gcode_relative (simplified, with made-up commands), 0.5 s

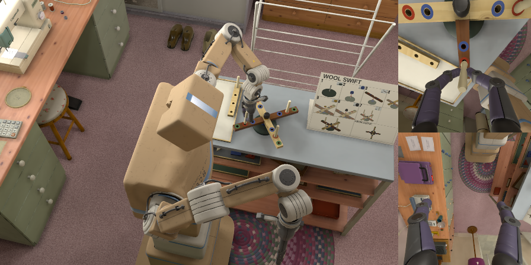R 391 -242 555, 3 0 -100, 0 100 0, 126, tips 0 -74 146, 0 74 147. L 202 456 129, -2 2 -100, 54 -84 -3, 6, tips 0 10 145, 0 -13 146. Base. Camera 246 -703 1793, -12 52 -84, 97 23 0

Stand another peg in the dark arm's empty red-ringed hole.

T2 G91 G1 X0.2 Y-0.2 Z-10.0 A-0.1 B0.1 C6.5 S0.0
